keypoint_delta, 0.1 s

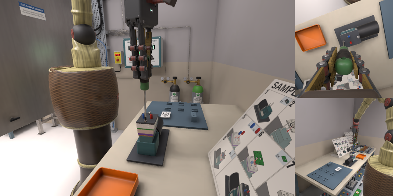R -10 42 426, 0 100 0, 50 0 86, 30. Camera 336, -1 28 96, 100 3 0

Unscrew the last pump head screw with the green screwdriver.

R501503501522500523476500476
